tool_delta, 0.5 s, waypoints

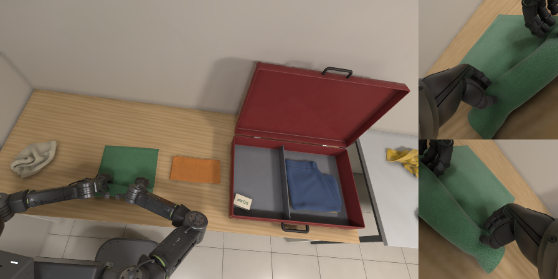R -219 1153 279, 0 99 -14, -2 14 99, 18, tips 13 25 104, 17 55 105, 3 56 105, -10 53 102, -23 56 92. L -379 1153 290, -2 99 -14, -17 -14 -97, 19, tips 13 -24 104, 17 -55 105, 3 -56 105, -10 -54 102, -23 -55 92. Base. Camera 1965, 11 89 45, 99 -12 0

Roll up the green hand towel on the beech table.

R500508498475500500522t500486500i500509500m500508500r500511500l500510500 L499493498526499500518t499510500i500491500m500492500r500490500l500490500
